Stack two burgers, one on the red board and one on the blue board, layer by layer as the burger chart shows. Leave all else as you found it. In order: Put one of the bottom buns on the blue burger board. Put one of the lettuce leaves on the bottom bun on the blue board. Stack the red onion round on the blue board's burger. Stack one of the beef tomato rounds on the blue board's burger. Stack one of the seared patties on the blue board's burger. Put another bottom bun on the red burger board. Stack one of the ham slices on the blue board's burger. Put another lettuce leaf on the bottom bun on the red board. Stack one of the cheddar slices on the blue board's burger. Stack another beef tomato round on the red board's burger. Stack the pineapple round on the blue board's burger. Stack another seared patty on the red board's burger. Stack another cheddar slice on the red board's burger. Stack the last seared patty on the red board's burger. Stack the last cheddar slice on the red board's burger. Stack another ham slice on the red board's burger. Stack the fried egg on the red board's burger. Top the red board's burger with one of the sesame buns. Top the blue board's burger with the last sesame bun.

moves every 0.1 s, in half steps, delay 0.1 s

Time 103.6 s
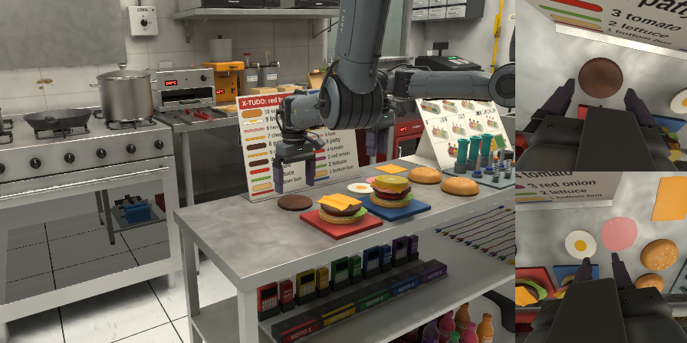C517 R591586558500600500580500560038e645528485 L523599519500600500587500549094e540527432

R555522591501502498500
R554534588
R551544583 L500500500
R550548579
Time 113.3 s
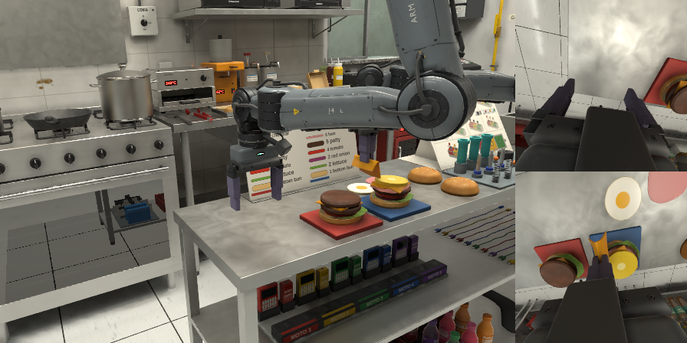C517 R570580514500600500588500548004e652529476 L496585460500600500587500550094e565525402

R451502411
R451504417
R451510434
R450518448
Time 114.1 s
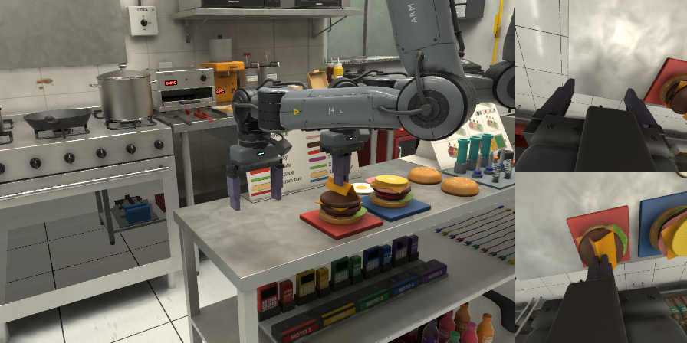C517 R545586485500600500588500548004e635527479 L496585460500600500587500550094e565525402

R482512491
R502516501 L500502500
R515520506
R513520507 L500500500
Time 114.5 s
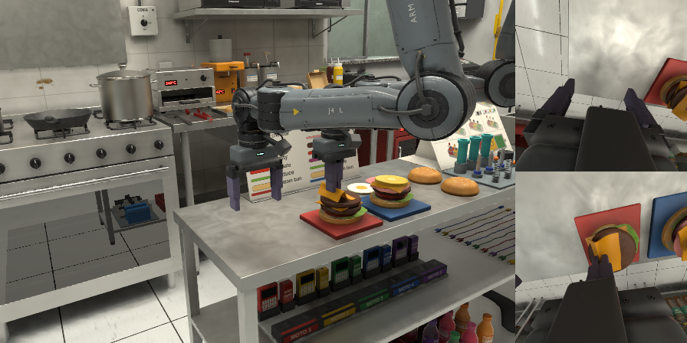C517 R544589484500600500588500548004e633527479 L496586460500600500587500550094e565525402

R509518506
R507514504500500500537
R504508501
R502504501
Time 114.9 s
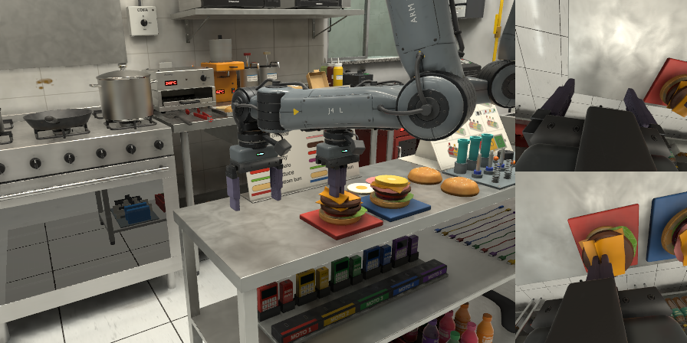C517 R545593485500600500588500548005e635527479 L496586459500600500587500550094e565525402

hold
hold
hold
hold
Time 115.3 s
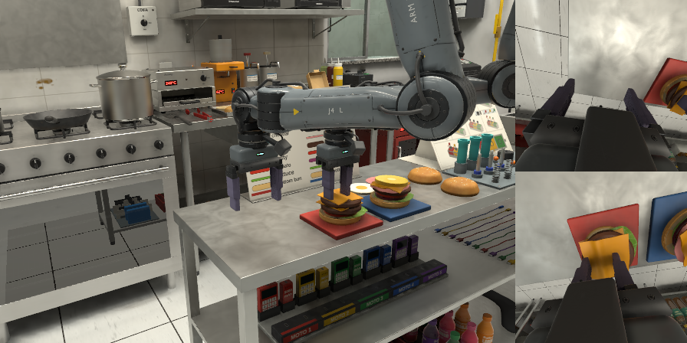C517 R545593485500600500588500548041e635527479 L496586459500600500587500550094e565525402

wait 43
R500498500
R499484502
R501466502500498500500
R509456515
R519456530500498500497
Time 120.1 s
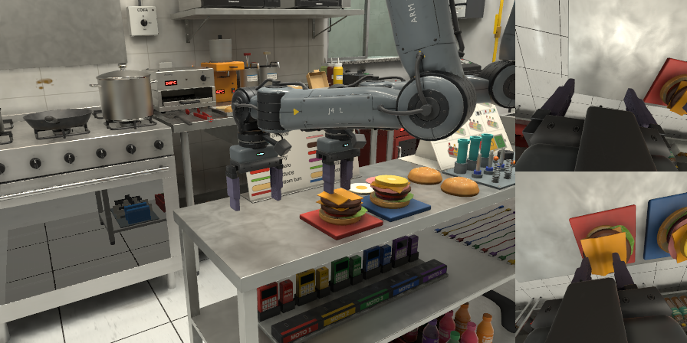C517 R546587487500600500587500549041e637527479 L496586459500600500587500550094e565525402

R535472555500496500500
R550492577500494500500
R557502589501494498500
R559502592501496498500
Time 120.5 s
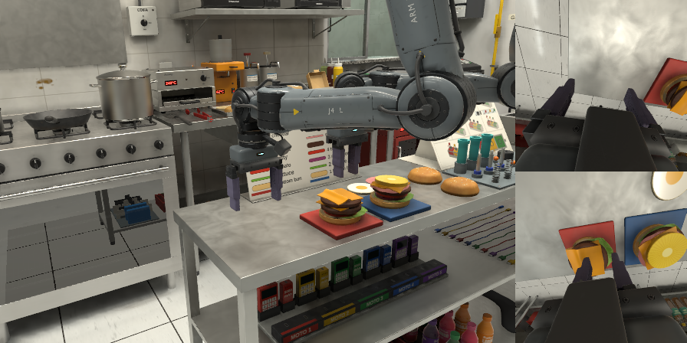C517 R555583500499600500586501552038e642528479 L496586459500600500587500550094e565525402

R558502594500496500500
R558502594500494500500
R559502592502494501500
R557502591502496501500
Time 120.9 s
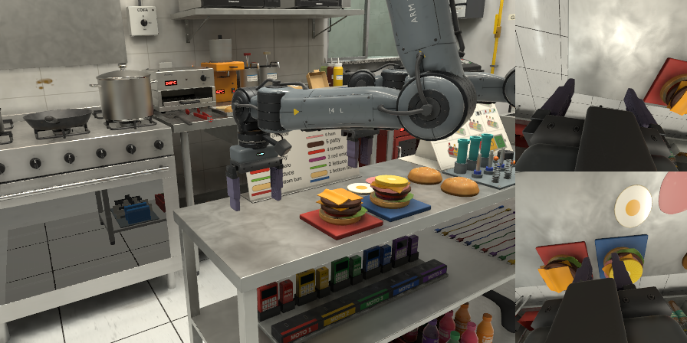C517 R570583523499600500583501556038e648529477 L496586460500600500587500550094e565525402

R557506591501496498500
R557512591501496498500
R554530586500494500500
R552548580500494500500
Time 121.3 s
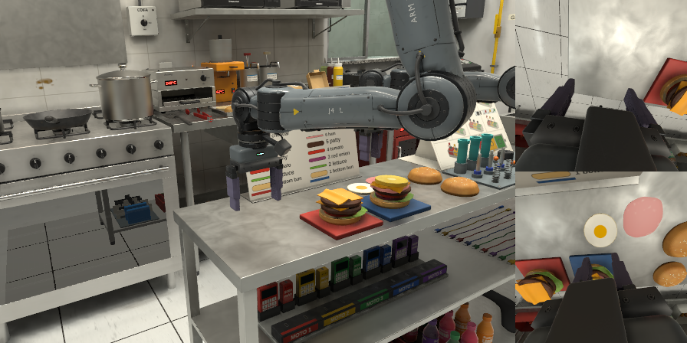C517 R583587542500600499581501559038e647528480 L496586460500600500587500550094e565525402

R547560574502496501500
R542564569502496499500
R533552554502496499500
R525536540
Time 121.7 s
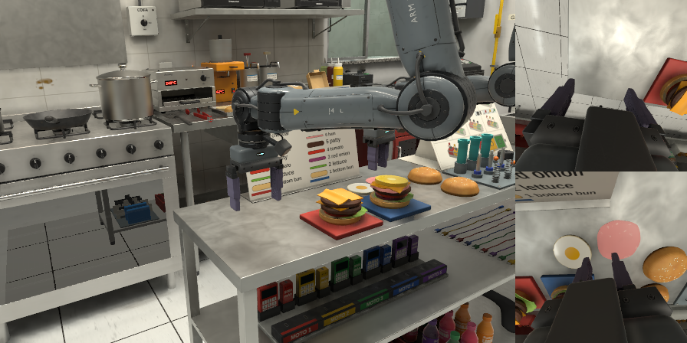C517 R591599556500600500579500561038e647528486 L496586460500600500587500550094e565525402

R514520518
R503506505
R500500500500498500500
hold
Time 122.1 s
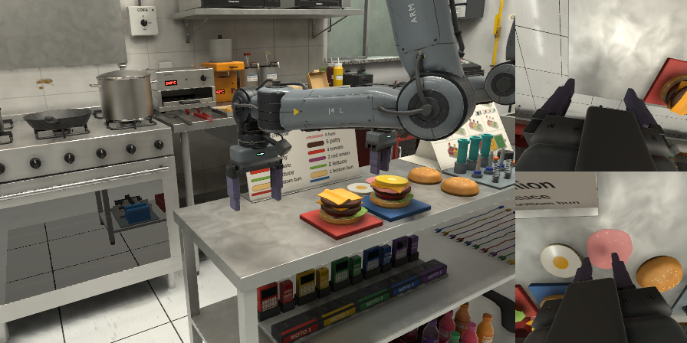C517 R594603560500600500579500562038e647528490 L496586459500600500587500550094e565525402

hold
R498518499500504500500e503498511
R496534499500506500500
R498534501500506500500
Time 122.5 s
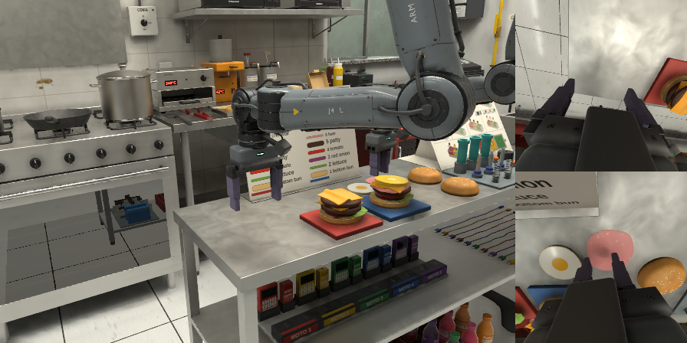C517 R593606560500600500580500561038e648527492 L496586460500600500587500550094e565525402

R496528499499504502500
R498522499
R498516499
R500510500
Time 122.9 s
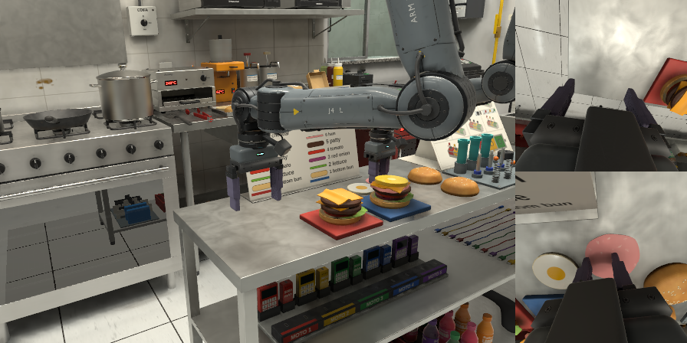C517 R593611560500600500581500559038e647527494 L496586459500600500587500550094e565525402

R501506498500500500490
R501506498500500500490
R501506498500500500490
hold
hold
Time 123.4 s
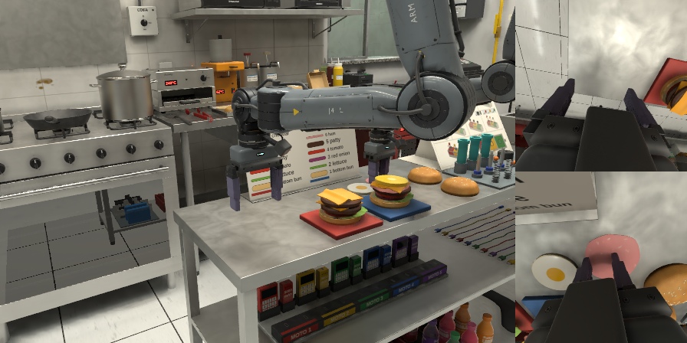C517 R593611560500600500581500559029e647527494 L496586460500600500587500550094e565525402

R501506498500500500490
R501506498500500500490
R501506498500500500490
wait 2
R501506496498500499490
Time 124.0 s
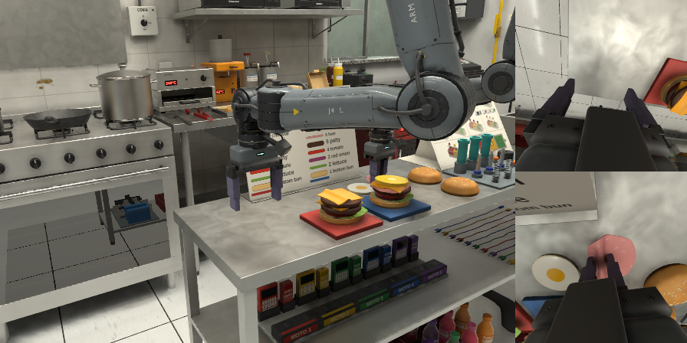C517 R593611560500600500581500559019e647527494 L496586460500600500587500550094e565525402

R501506496500500500490
R501506496500500500490
hold
hold
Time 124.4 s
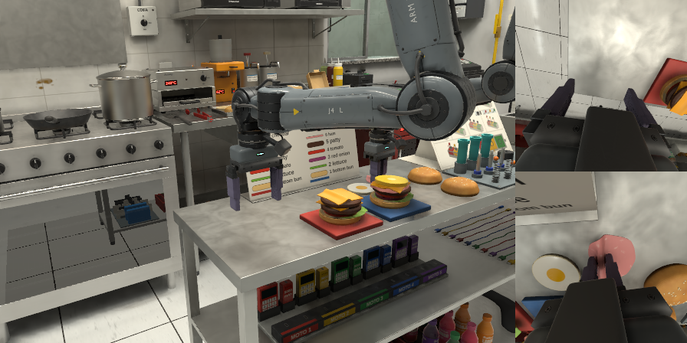C517 R593611560500600500581500559015e647527494 L496586460500600500587500550094e565525402

R501506496500500500497
hold
R501506496498500499496
hold
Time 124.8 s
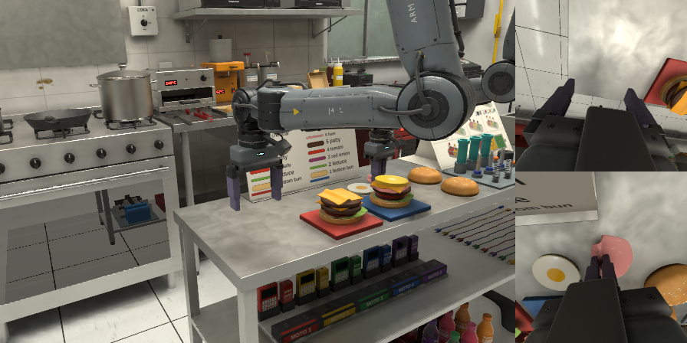C517 R593611560500600500581500559006e647527494 L496586460500600500587500550094e565525402

hold
R501504496
R501494498
R501480498500500500496
R500462500
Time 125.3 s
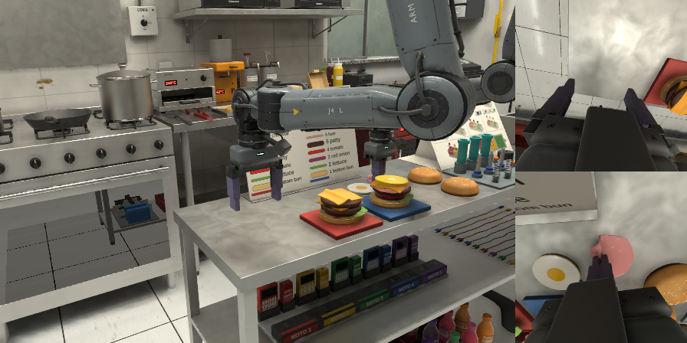C517 R593611560500600500581500559003e647527494 L496586460500600500587500550094e565525402

R501450498
R496440491500500500509
R491436479
R481444462
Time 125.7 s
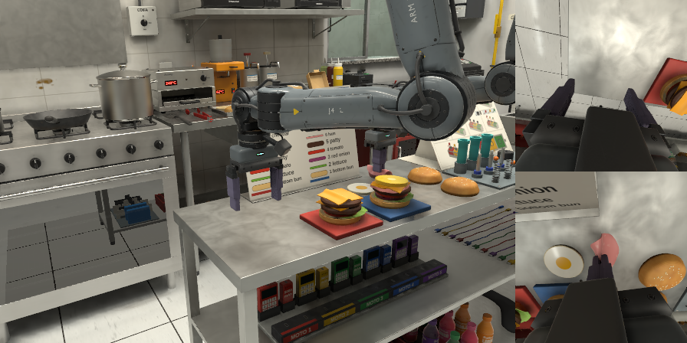C517 R592598558500600500581500559003e647528488 L496586460500600500587500550094e565525402

R472456449
R475468452
R482478464
R490488483
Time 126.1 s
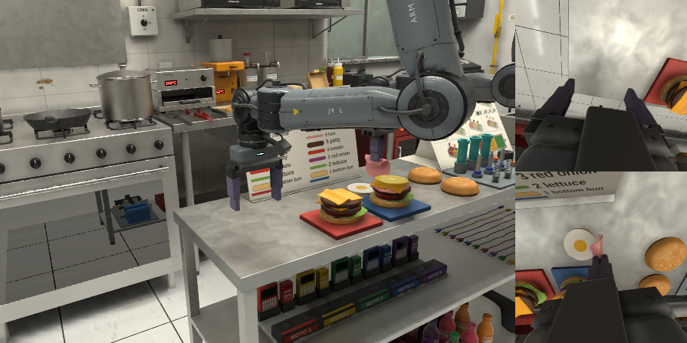C517 R587589549500600500581500559004e647528481 L496586459500600500587500550094e565525402

hold
hold
hold
R501498498
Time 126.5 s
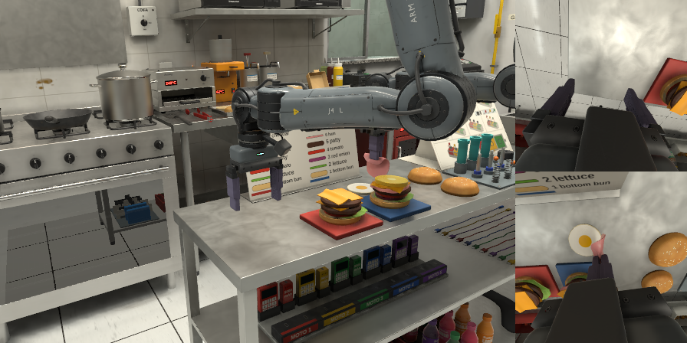C517 R586588547500600500581500559004e647528481 L496586460500600500587500550094e565525402

R495486486
R487470472
R477456455
R468446440
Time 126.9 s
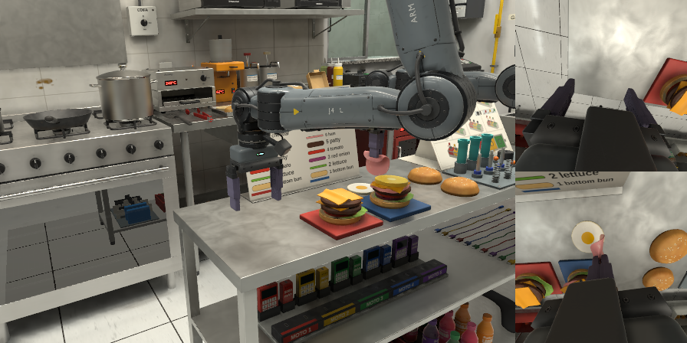C517 R585585544500600500581500559004e647528479 L496586460500600500587500550094e565525402

R461454426
R456470416
R455486410
R455496410
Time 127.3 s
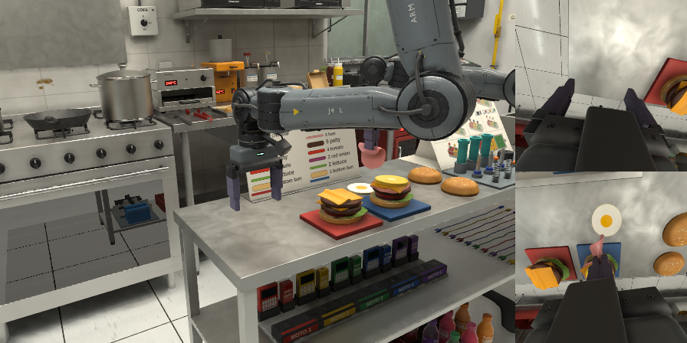C517 R575575526500600500581500559004e649528474 L496586460500600500587500550094e565525402

R453500409
R451500409
R454502414
R455506420
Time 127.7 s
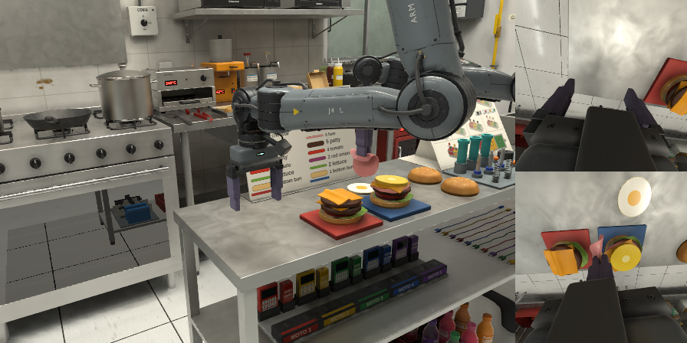C517 R565574506500600500581500559004e649528475 L496586459500600500587500550094e565525402

R455514433
R456522445
R456530455
R454532463
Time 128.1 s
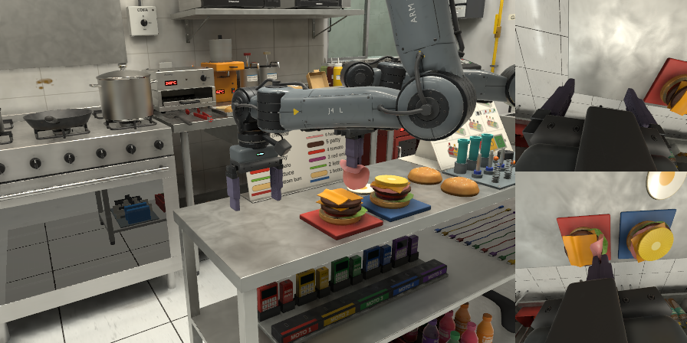C517 R555578492500600500581500559004e643528477 L496586459500600500587500550094e565525402

R455532466
R457528466
R462524472
R469522477
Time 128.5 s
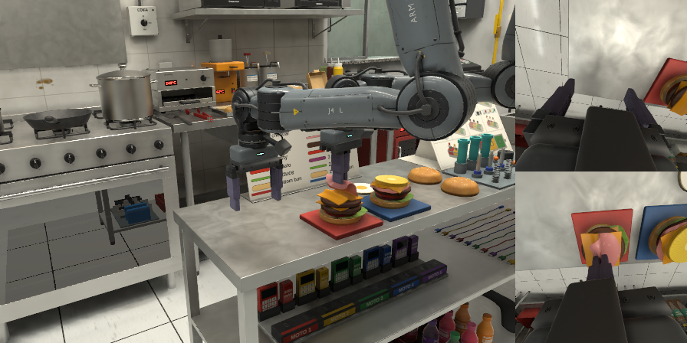C517 R546585485500600500581500559004e636527478 L496586459500600500587500550094e565525402

R486522490
R505524503
R514524510
R513522507500500500536
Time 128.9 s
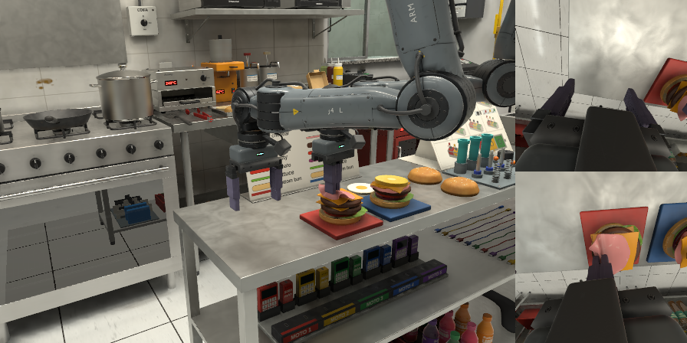C517 R543590483500600500581500559004e633526479 L496586459500600500587500550094e565525402

R505512503
hold
hold
hold
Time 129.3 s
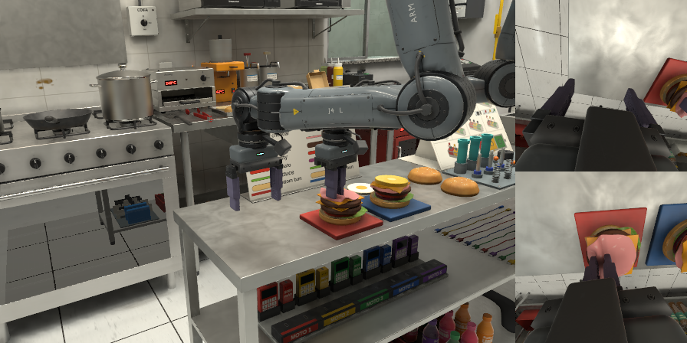C517 R544592484500600500581500559020e634527479 L496586459500600500587500550094e565525402

hold
R500498500
R500486500
R501470502
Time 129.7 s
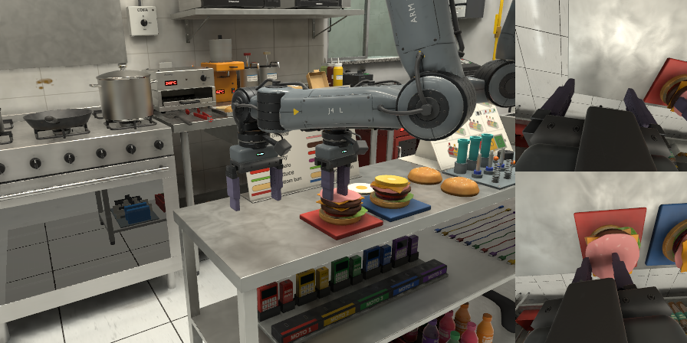C517 R544592484500600500581500559039e634527479 L496586460500600500587500550094e565525402

R506458510500502500500
R512454524500504500540
R524470550500504500540
R537490572500502500540
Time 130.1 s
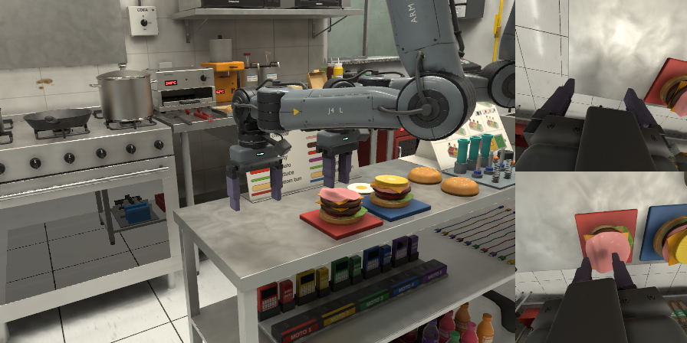C517 R546584486500600500582500558040e636527478 L496586459500600500587500550094e565525402

R544500584500502500540
R547502589501504498540
R547502591501504498532
R547502591500504500500
